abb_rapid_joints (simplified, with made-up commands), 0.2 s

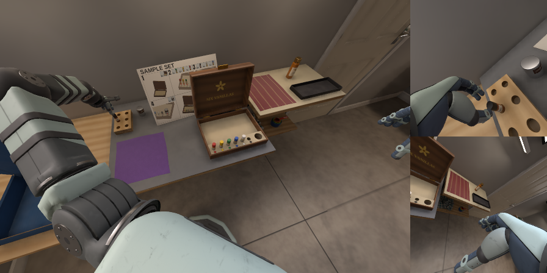R joints 160 52 56 111 77 -17 -35, 458 -277 383, -1 0 -100, 100 0 -1, 81, tips 13 -10 103, 18 89 104, 3 90 105, -11 90 102. L joints 144 57 -24 74 17 -6 -18, 412 700 107, -1 -1 -100, -58 -82 1, 28, tips 12 -19 104, 20 -60 105, 5 -60 106, -9 -34 55. Torso joints 787. Base. Head 24 55. Camera 119 31 649, 52 23 -82, 41 -91 0
T_ROB_R: MoveAbsJ [160.2,51.7,56.2,110.5,77.2,-16.5,-35.5], v10, fine, tool0;
T_ROB_R: g_MoveTo 80.6;
T_ROB_R: Set_thumb [12.5,-10.3,103.3];
T_ROB_R: Set_index [17.8,89.0,104.3];
T_ROB_R: Set_middle [3.3,89.6,105.3];
T_ROB_R: Set_ring [-10.6,89.9,102.2];
T_ROB_L: MoveAbsJ [144.4,57.2,-23.8,73.9,16.9,-6.2,-18.2], v10, fine, tool0;
T_ROB_L: g_MoveTo 28.4;
T_ROB_L: Set_thumb [12.4,-18.9,104.2];
T_ROB_L: Set_index [19.5,-60.0,105.3];
T_ROB_L: Set_middle [5.5,-59.7,105.5];
T_ROB_L: Set_ring [-8.7,-33.5,55.3];
Set_torso [786.6];
Set_base [0.0,0.0,0.0];
Set_head [24.0,55.0];

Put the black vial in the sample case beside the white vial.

T_ROB_L: MoveAbsJ [143.1,58.1,-22.8,73.6,16.7,-5.4,-18.5], v30, fine, tool0;
T_ROB_L: g_MoveTo 28.5;
T_ROB_L: Set_thumb [12.5,-19.0,104.2];
T_ROB_L: Set_index [19.5,-60.3,105.3];
T_ROB_L: Set_middle [5.4,-60.5,104.9];
T_ROB_L: Set_ring [-8.8,-34.3,54.7];
